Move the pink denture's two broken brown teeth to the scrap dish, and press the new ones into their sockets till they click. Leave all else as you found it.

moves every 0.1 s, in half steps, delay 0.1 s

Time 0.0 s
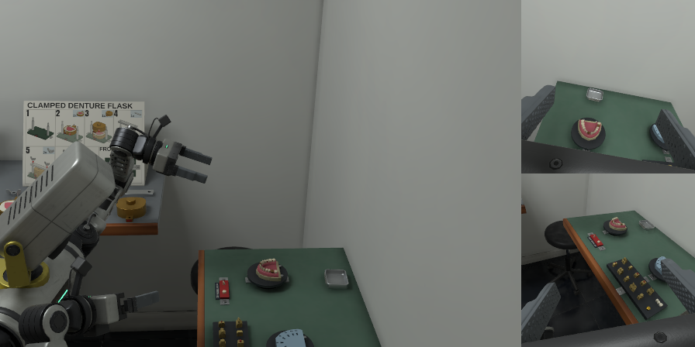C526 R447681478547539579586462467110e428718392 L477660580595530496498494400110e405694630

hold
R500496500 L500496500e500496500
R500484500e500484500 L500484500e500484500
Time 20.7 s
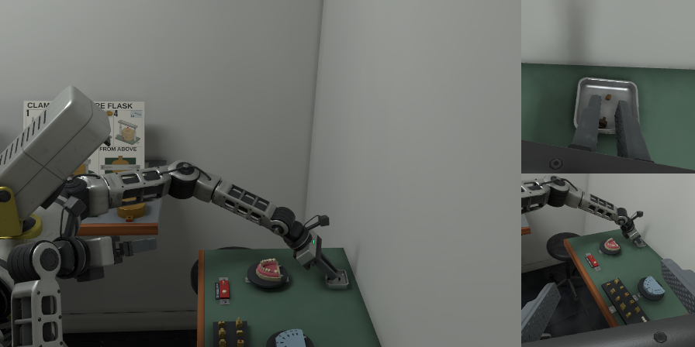C526 R447651478547539579586462467110e428688392 L564735577571570491487500401017e457676597

L460460494502526501500
L438466489501532502500
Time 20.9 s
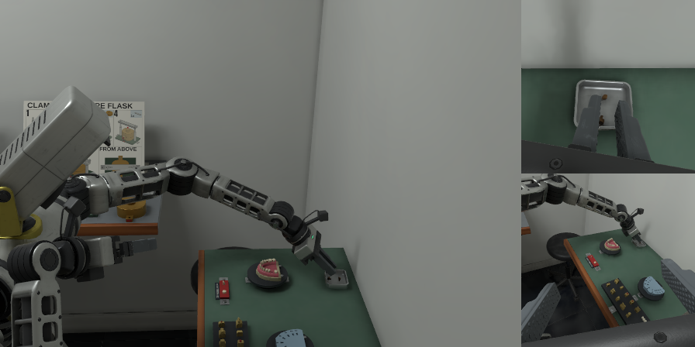C526 R447651478547539579586462467110e428688392 L562731577570571487481501402017e455674600

L424474487503536503500
L421482486503538503500
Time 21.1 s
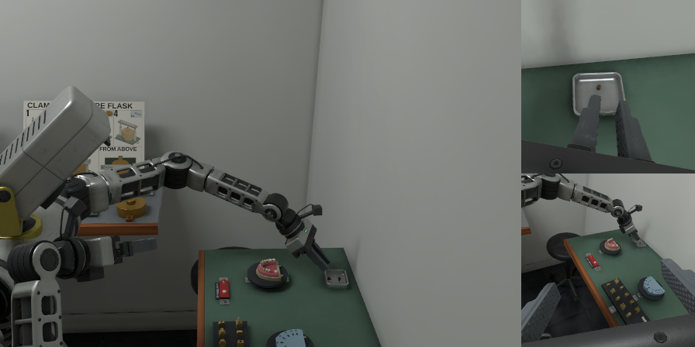C526 R447651478547539579586462467110e428688392 L555727576567571480470501405020e450672606

L419488485501538504500
L418492487501536504500
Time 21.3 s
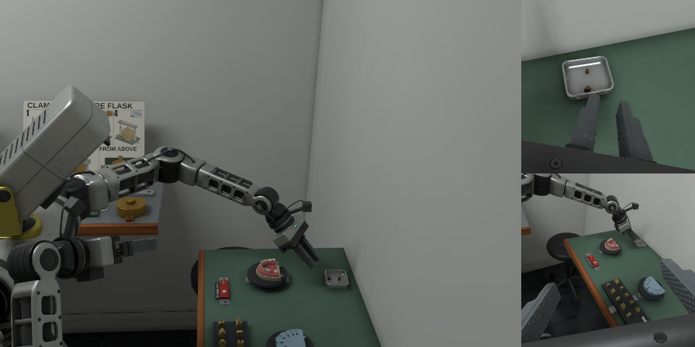C526 R447651478547539579586462467110e428688392 L547725575563572472457503410020e445672612

L418496487503536503500
L416498487503538503500
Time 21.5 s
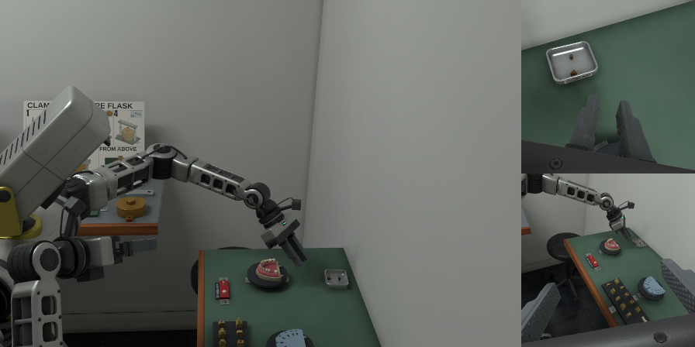C526 R447651478547539579586462467110e428688392 L538724573558573464445502416020e439672616

L416498487501538504500
L416500487501536504500
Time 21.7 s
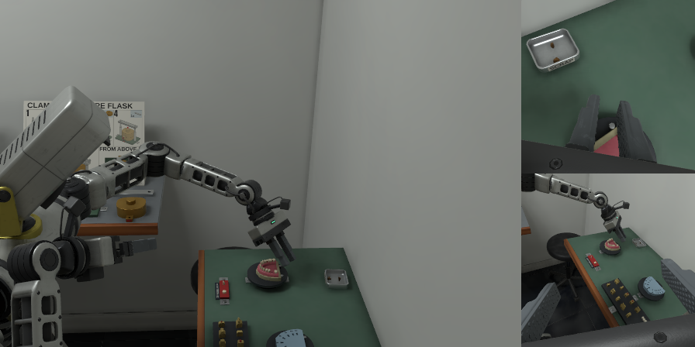C526 R447651478547539579586462467110e428688392 L527723572551574456432503427020e431672621

L417502485503536505500
L417504485503538505500
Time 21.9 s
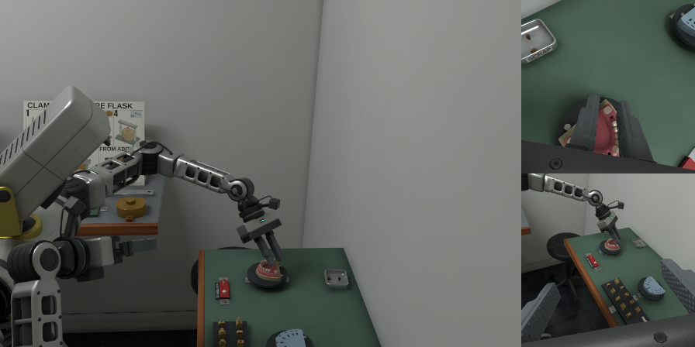C526 R447651478547539579586462467110e428688392 L520723571545575451425503434020e429672623

L416506487503538503500
L416510489501538502500
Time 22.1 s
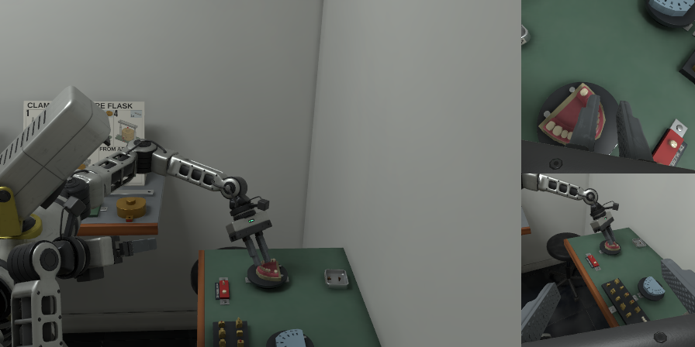C526 R447651478547539579586462467110e428688392 L511723569537576447417502445020e424672625

L418518487501536504500
L424526489503536505500
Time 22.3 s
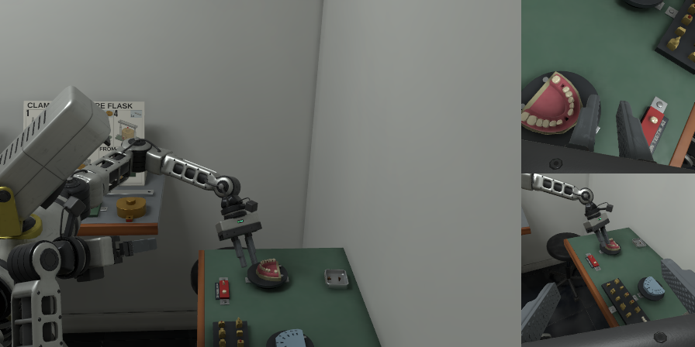C526 R447651478547539579586462467110e428688392 L502724568529577443410502457020e420672626

L440536492503532503500
L458542493501526502500
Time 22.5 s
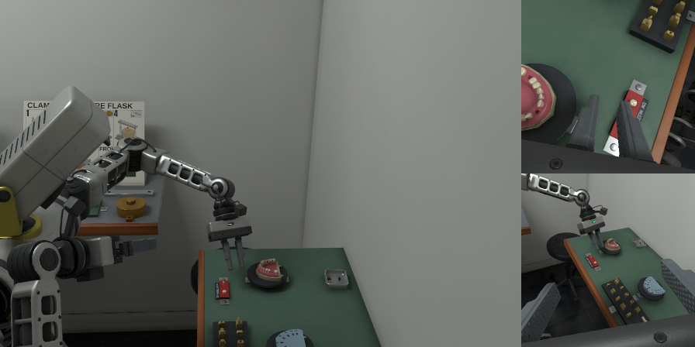C526 R447651478547539579586462467110e428688392 L494727567520578440405501469020e417673627

L478534495501516502500
L494518498
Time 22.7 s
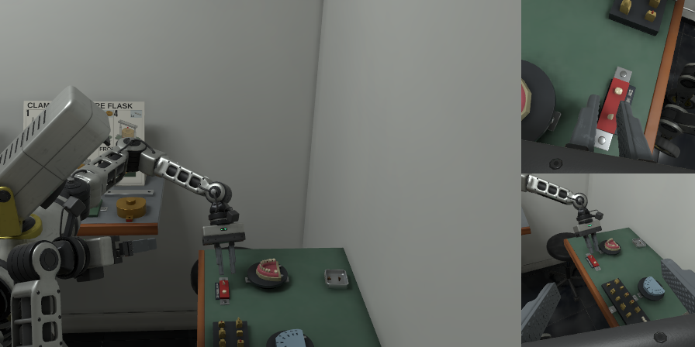C526 R447651478547539579586462467110e428688392 L489731566514578439402501479020e417673627

L500508500
hold
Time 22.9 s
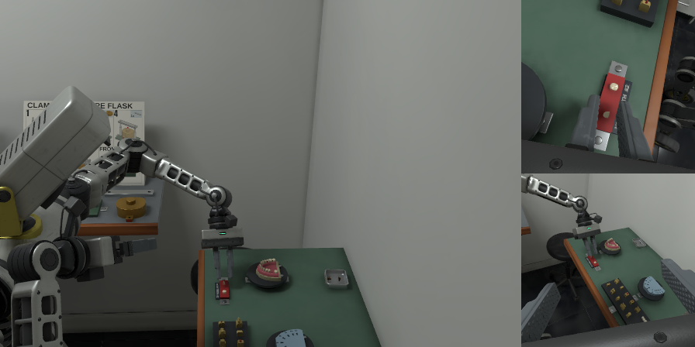C526 R447651478547539579586462467110e428688392 L488733566512578439402501482020e417673627

hold
hold
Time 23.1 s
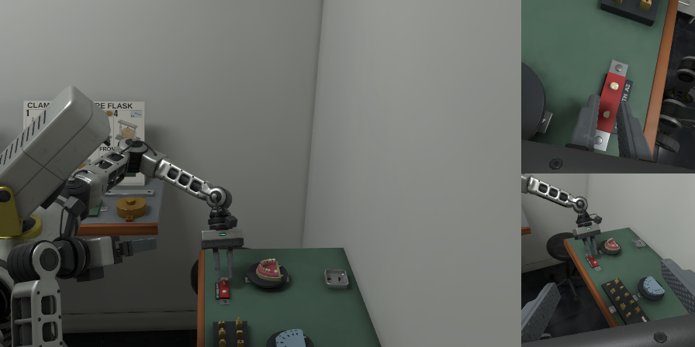C526 R447651478547539579586462467110e428688392 L488734566512578439402500482020e418674627

L498506499
L497512497
L497516497
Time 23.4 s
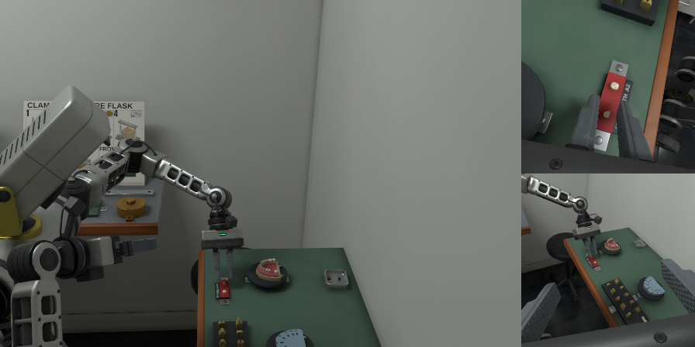C526 R447651478547539579586462467110e428688392 L488734566512578439402501482020e418674627

L498514499e504496501
L499510502e504494499
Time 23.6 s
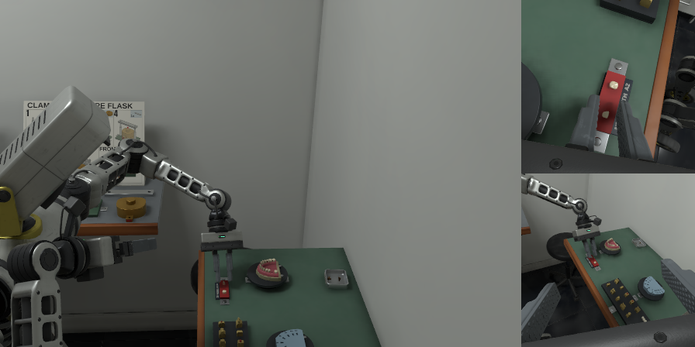C526 R447651478547539579586462467110e428688392 L488736565512578439402500482020e418674627

L502506501
hold
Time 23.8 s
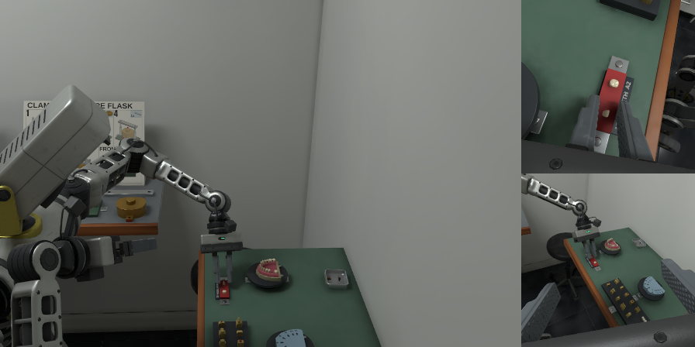C526 R447651478547539579586462467110e428688392 L488737565512578439402501482020e418673627

hold
hold
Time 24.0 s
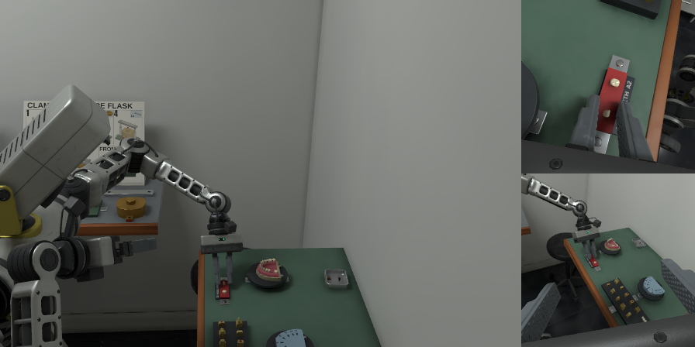C526 R447651478547539579586462467110e428688392 L488738565512578439402500482020e418673627

L500500500500498500480
hold
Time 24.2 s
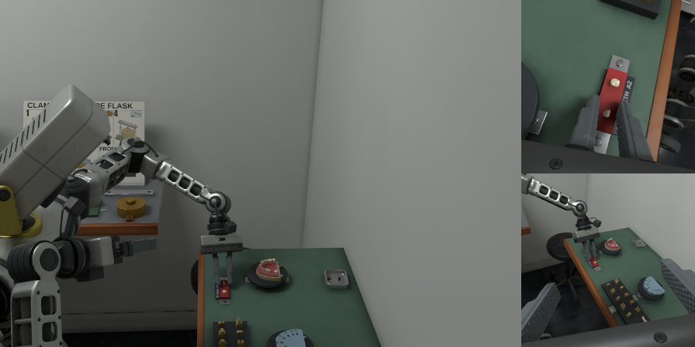C526 R447651478547539579586462467110e428688392 L488738565512578439402500482020e418673627

hold
hold
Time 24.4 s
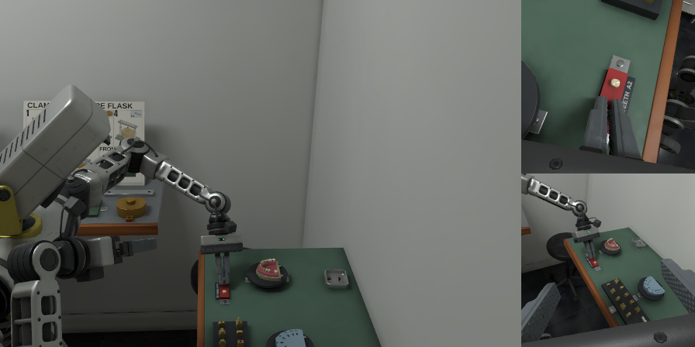C526 R447651478547539579586462467110e428688392 L488737565512578439402500481005e418673627

L500498500
L500492500
L500482500500502500500
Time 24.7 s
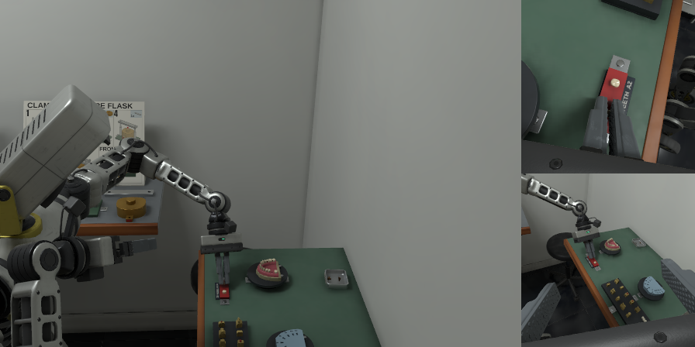C526 R447651478547539579586462467110e428688392 L488737565512578439402500481005e418673627

L506470502500504500500
L513462506500508500500
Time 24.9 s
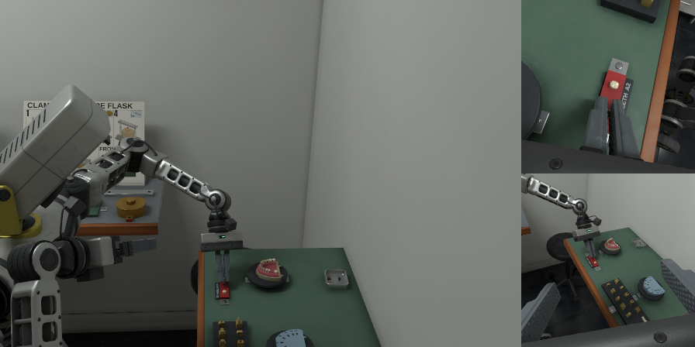C526 R447651478547539579586462467110e428688392 L488735565512578439402500482005e418673627

L535456515500514500500
L559452525499518502500
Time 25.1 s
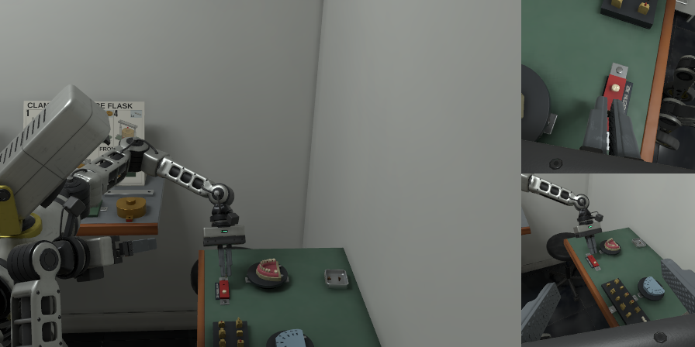C526 R447651478547539579586462467110e428688392 L490730566510578439401501485005e419673627

L575458529499522502500
L580470533500522500500
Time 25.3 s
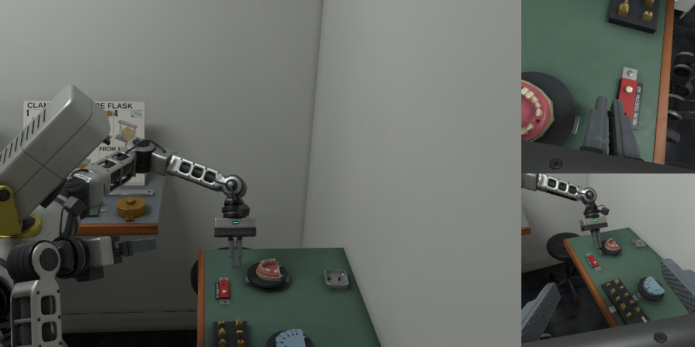C526 R447651478547539579586462467110e428688392 L497725569504578438400500493005e424672625

L572490531501518498500
L557508524501514498500
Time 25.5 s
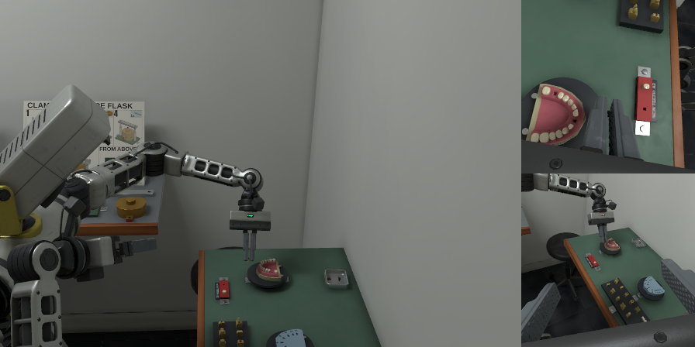C526 R447651478547539579586462467110e428688392 L506722573499578437400500501005e433672620

L533520514
L513520506502504501500
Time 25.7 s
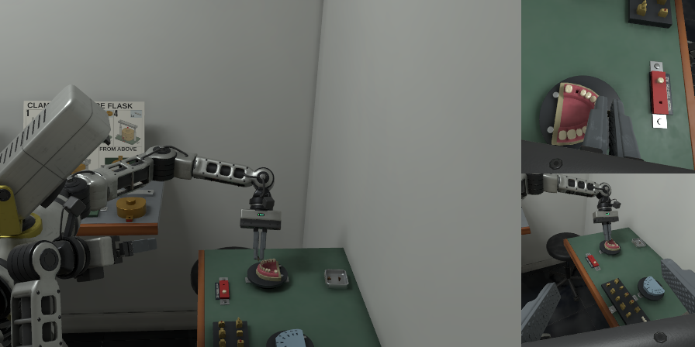C526 R447651478547539579586462467110e428688392 L511724575497578437400500506005e440673615

L501512502
L500506500500500500500
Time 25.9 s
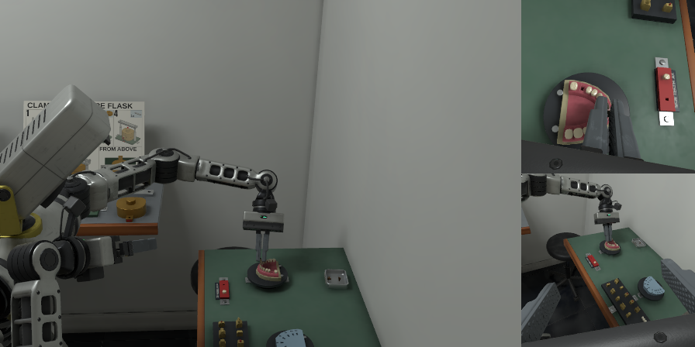C526 R447651478547539579586462467110e428688392 L512726575496578438400500507005e443674613

Le498494501
hold
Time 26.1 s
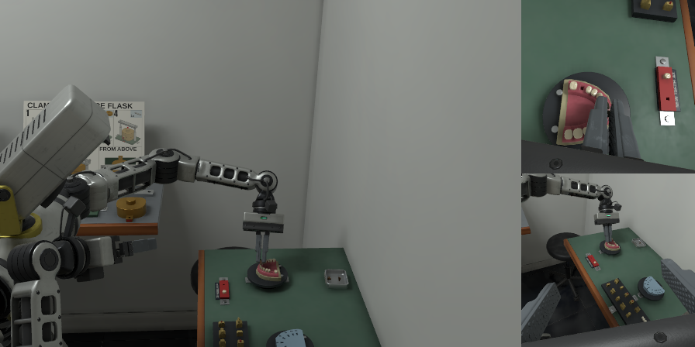C526 R447651478547539579586462467110e428688392 L512726575496578438400500507005e443674613

hold
L500502500
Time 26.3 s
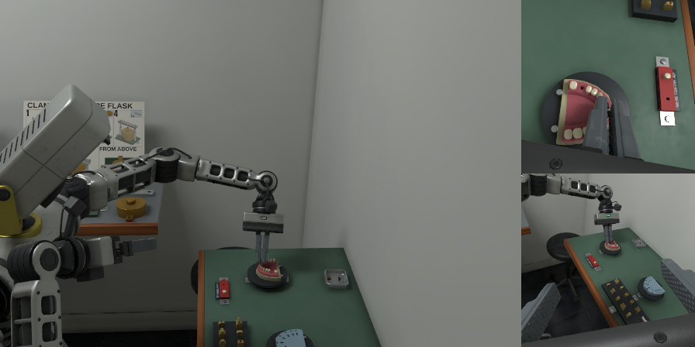C526 R447651478547539579586462467110e428688392 L512726575496578438400500506005e443673613

L500506500
L500508500
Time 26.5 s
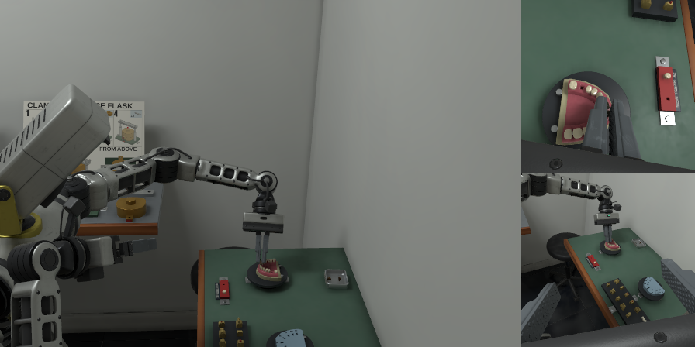C526 R447651478547539579586462467110e428688392 L512726576496578438400500506005e443673613

L500506500
L500506500
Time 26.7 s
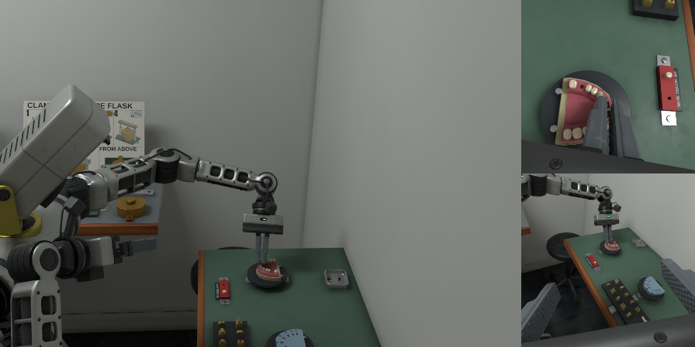C526 R447651478547539579586462467110e428688392 L512727576496578438400500506005e443674613

L500506500
L500510500
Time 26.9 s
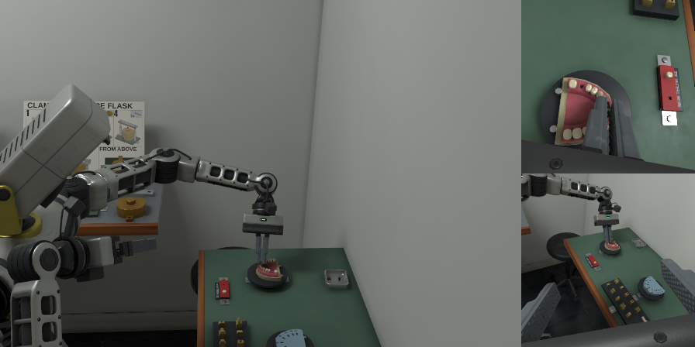C526 R447651478547539579586462467110e428688392 L512727575496578438400500506005e443674613

L500512500
L500514500
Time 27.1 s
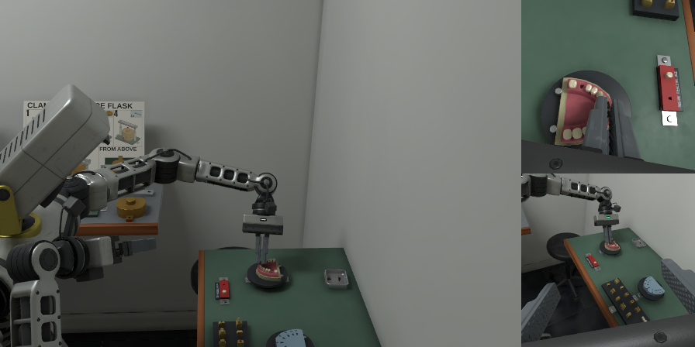C526 R447651478547539579586462467110e428688392 L512728575496578437400500506005e443674613

L500514500
hold
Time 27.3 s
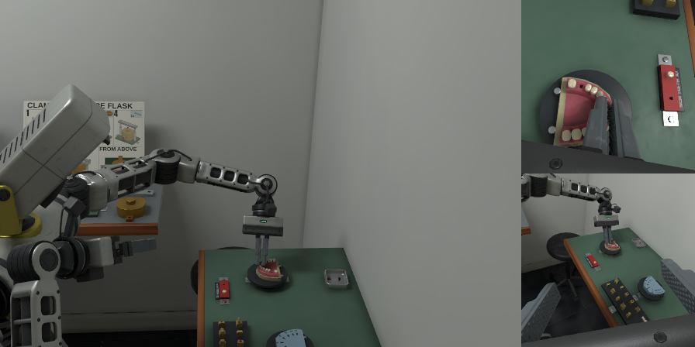C526 R447651478547539579586462467110e428688392 L512728575496578437400500506005e443674613

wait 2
L500504500
L500500500502500501510
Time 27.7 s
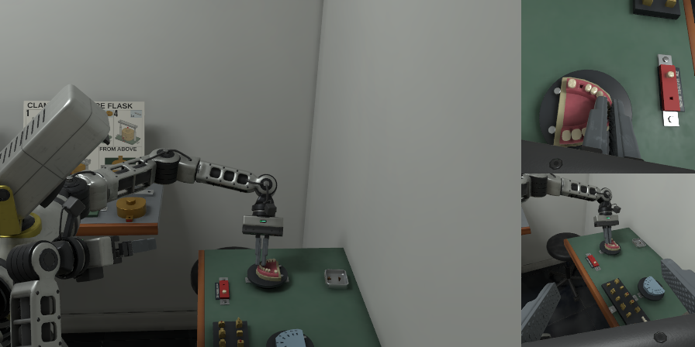C526 R447651478547539579586462467110e428688392 L512728575496578437400500506005e443675613

L500500500502500501509
hold
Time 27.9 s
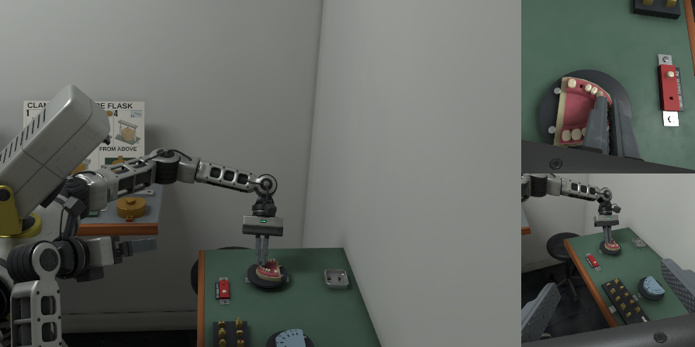C526 R447651478547539579586462467110e428688392 L512728575496578438400500506010e443674613

hold
L500498500
L500490500
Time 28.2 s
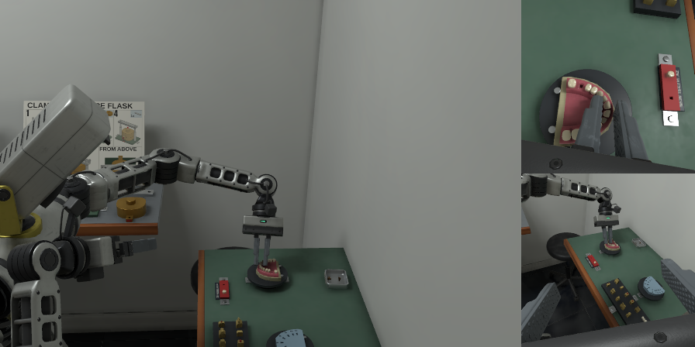C526 R447651478547539579586462467110e428688392 L512728575496578438400500506014e443674613

L498480499500500500510
L488474490500498500500
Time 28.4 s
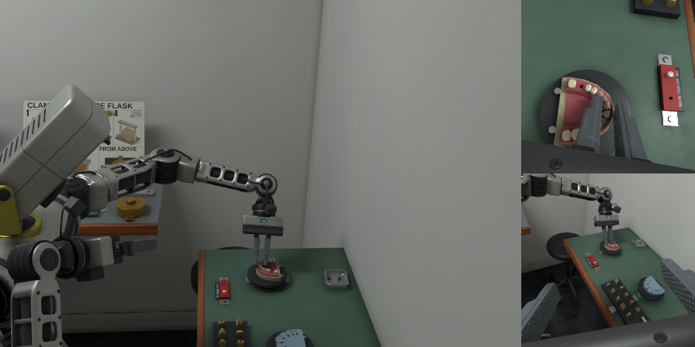C526 R447651478547539579586462467110e428688392 L512728575496578438400500506014e443674613

L477478480500494500500
L457490464500492500500
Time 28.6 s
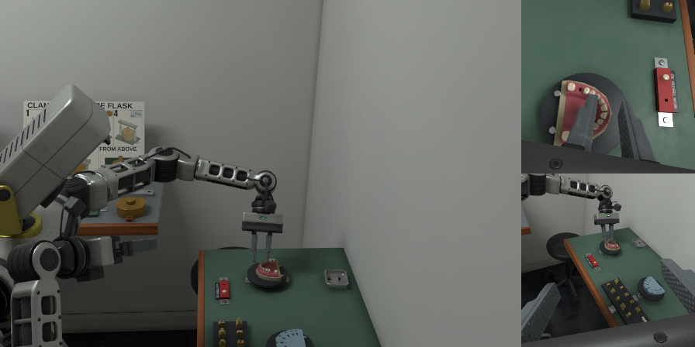C526 R448651478547539579586462467110e428688392 L511725574496578438400500506024e441673614

L438504450498490499500
L428516442498488499500
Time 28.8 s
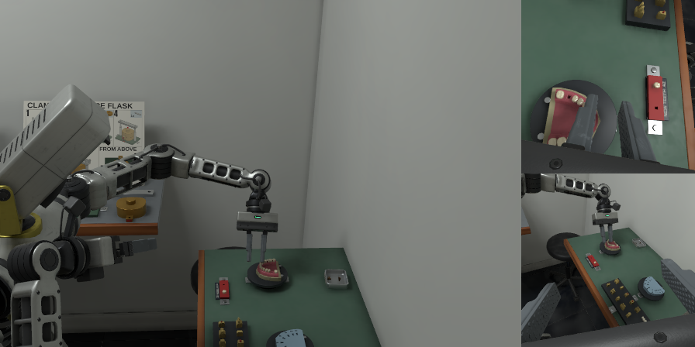C526 R447651478547539579586462467110e428688392 L505724569499578438400500502024e434672620

L428524442500488500500
L439532452500490500500
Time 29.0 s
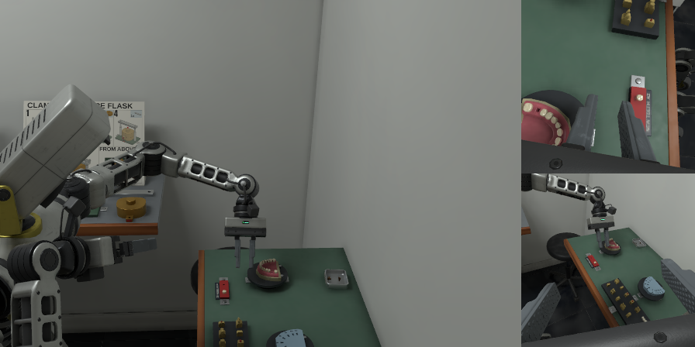C526 R447651478547539579586462467110e428688392 L499725565502578438400501498024e430672622

L455536463499492502500
L473532479499494502500
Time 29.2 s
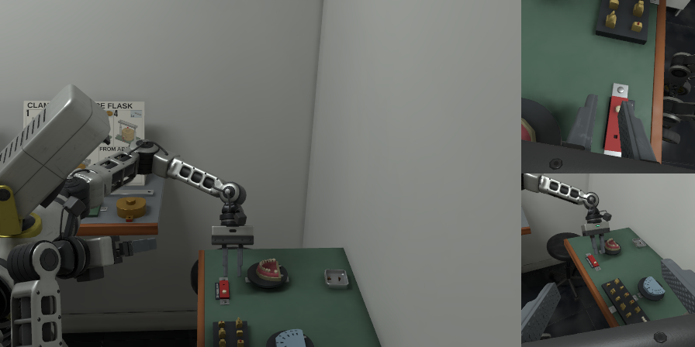C526 R447651478547539579586462467110e428688392 L492728559504578438400501494024e426673624

L490524493
L498512499
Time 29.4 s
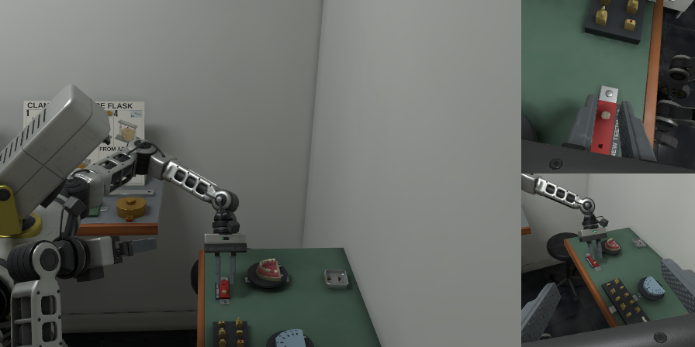C526 R447651478547539579586462467110e428688392 L489732556505578438400500492024e424673624

hold
hold
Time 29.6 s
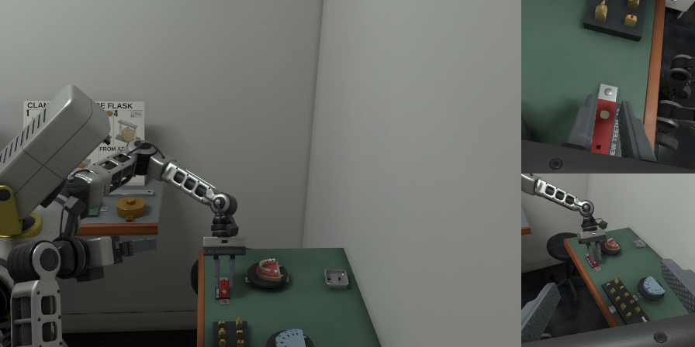C526 R447651478547539579586462467110e428688392 L489734556505578438400500491024e424674624

L500506500
L500512500
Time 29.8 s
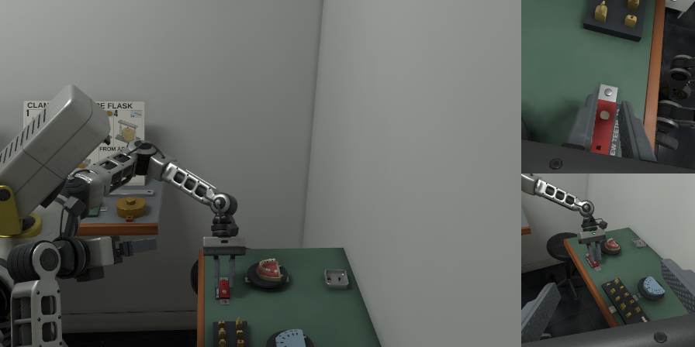C526 R447651478547539579586462467110e428688392 L489734556505578438400500492024e424674624

L500516500
L500514500
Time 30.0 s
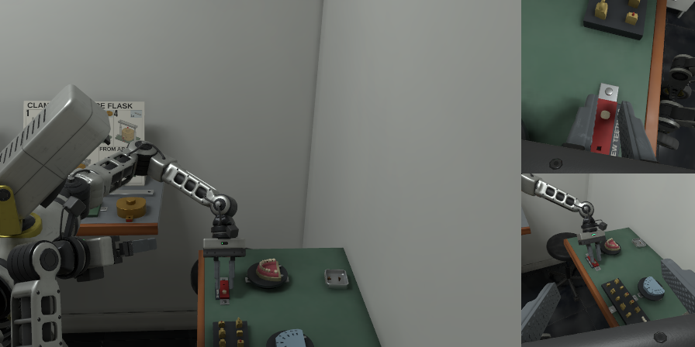C526 R447651478547539579586462467110e428688392 L489736556505578438400500492024e425674624

L500512500
hold
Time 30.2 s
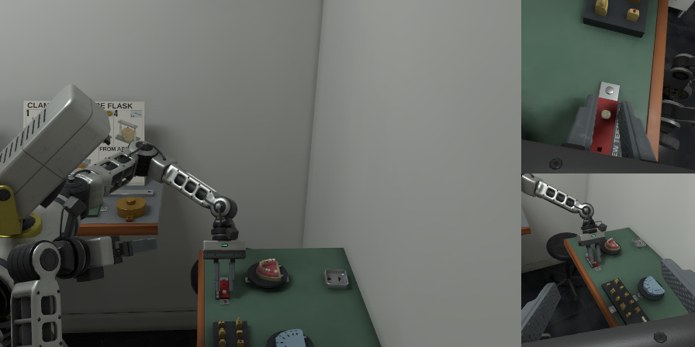C526 R447651478547539579586462467110e428688392 L489737556505578438400500492024e425674624

L500502500
hold
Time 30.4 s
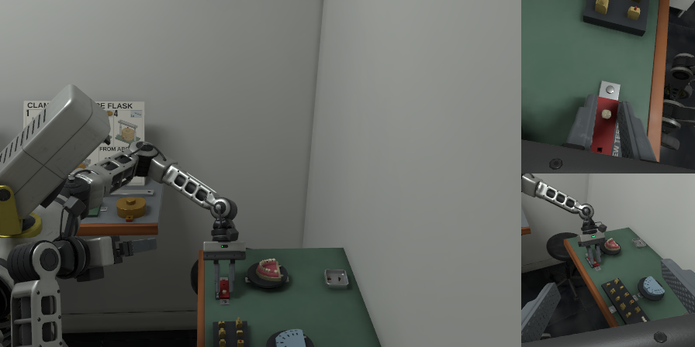C526 R447651478547539579586462467110e428688392 L489737556505578438400500492024e425674624

hold
L500500500500500500476
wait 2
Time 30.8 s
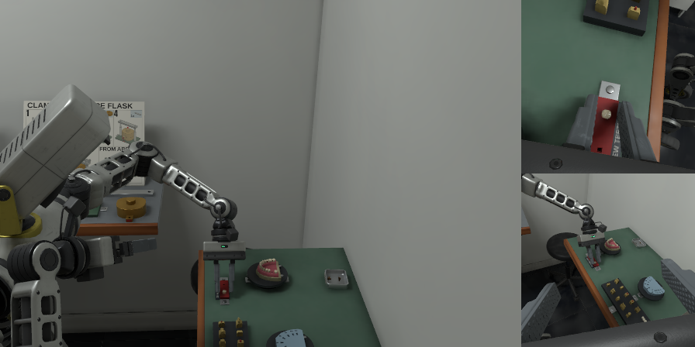C526 R447651478547539579586462467110e428688392 L489737556505578438400500492016e425674624

hold
L500496500
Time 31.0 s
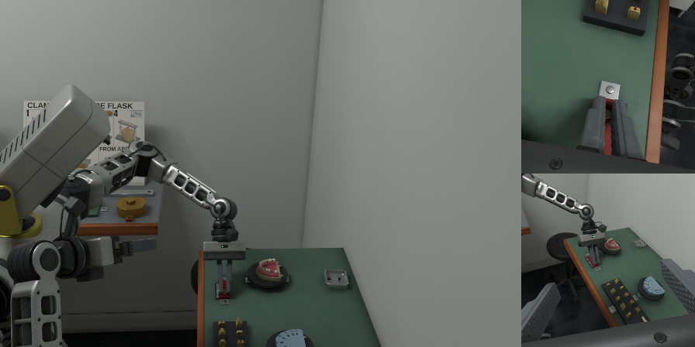C526 R447651478547539579586462467110e428688392 L489737556505578438400500492008e425674624

L500490500
L504480501500492500500
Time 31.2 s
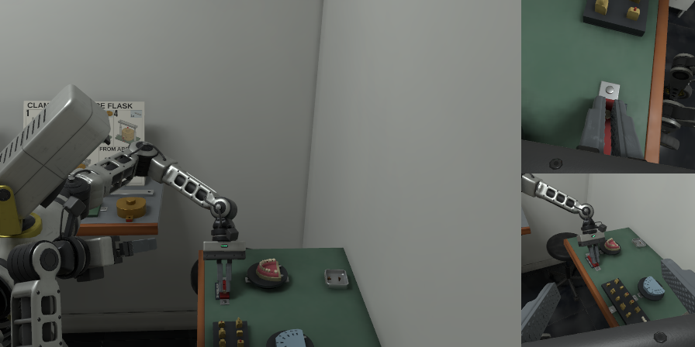C526 R447651478547539579586462467110e428688392 L489737556505578438400500492008e425674624

L508472502500480500500
L513470504500470500500
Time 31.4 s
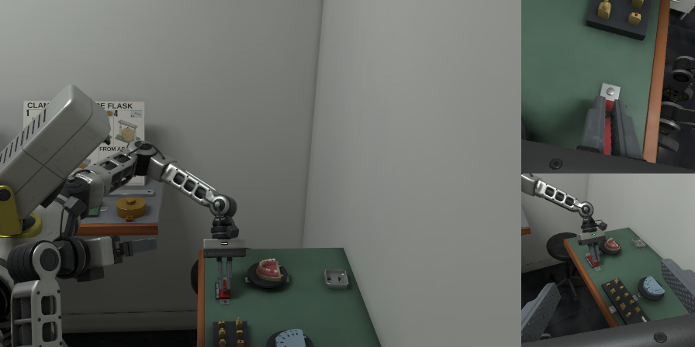C526 R447651478547539579586462467110e428688392 L489734556508578438401500487008e424674624

L520472508500466500500
L526476510498464499500
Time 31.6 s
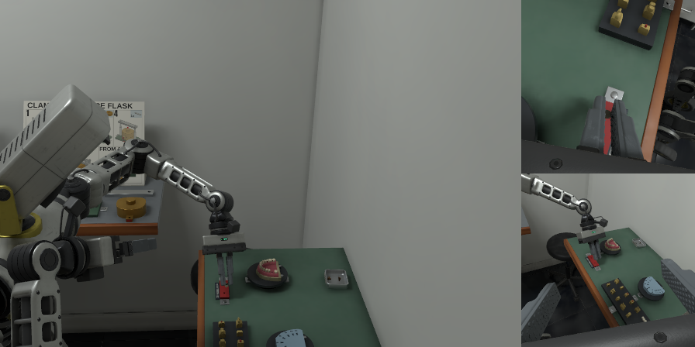C526 R447651478547539579586462467110e428688392 L491731557515578440403500475008e422673625

L530480511498464499500
L531482514500464500500
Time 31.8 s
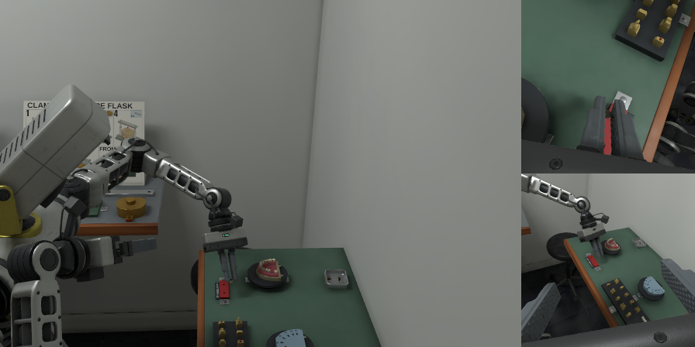C526 R447651478547539579586462467110e428688392 L495728559525578443409500459008e420672626

L534484513501464498500
L534486513501464498500
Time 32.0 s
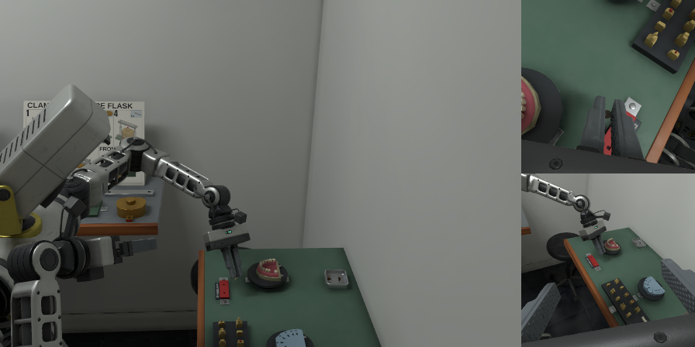C526 R447651478547539579586462467110e428688392 L498726560533578447415500448008e419672626

L533486514500464500500
L533488514500464500500
